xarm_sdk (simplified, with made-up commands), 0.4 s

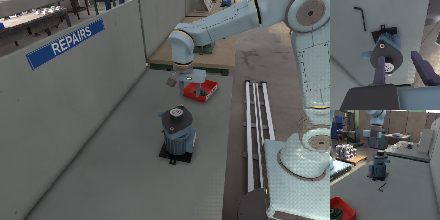R 532 -2 239, 0 1 -100, -100 -1 0, 49. Camera 388 629 648, 26 -75 -61, -96 -29 -6
arm.set_servo_cartesian([531.7, -1.6, 239.0, -180.0, 0.5, -89.5])
arm.set_gripper_position(576)

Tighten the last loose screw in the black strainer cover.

arm.set_servo_cartesian([471.9, 7.3, 269.0, -179.7, -0.1, -44.5])
arm.set_gripper_position(845)
